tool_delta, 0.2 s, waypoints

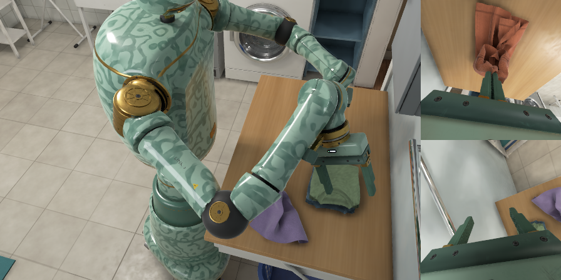R 255 639 437, 32 85 -42, -77 49 41, 80. L 357 851 911, 10 94 32, -96 0 29, 2. Base. Camera 1790, -5 73 68, 100 6 0

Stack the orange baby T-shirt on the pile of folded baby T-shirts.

R500500500 L502500500500499500498 B500500500
